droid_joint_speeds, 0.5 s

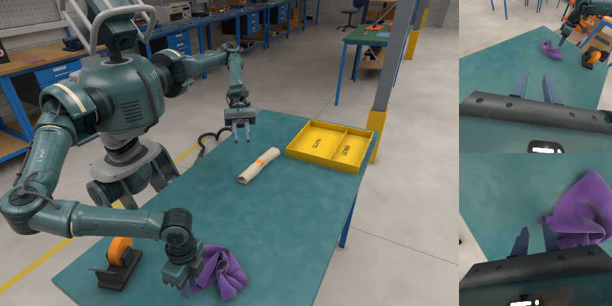R joints 71 50 -85 84 -102 80 27, 507 -304 39, 0 -1 -100, -14 99 -1, 28. L joints 104 79 -122 136 -109 14 8, 403 147 207, 51 -73 -47, -82 -57 -1, 30. Torso joints 418. Base. Camera 847 -593 693, -47 70 -53, 84 53 -5

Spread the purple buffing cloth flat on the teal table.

[-0.06, -0.06, -0.02, -0.03, -0.04, -0.07, 0.04, 0.74, 0.00, 0.00, 0.00, 0.00, 0.00, 0.00, 0.00, 0.73, 0.000, 0.000, 0.000, 0.000]
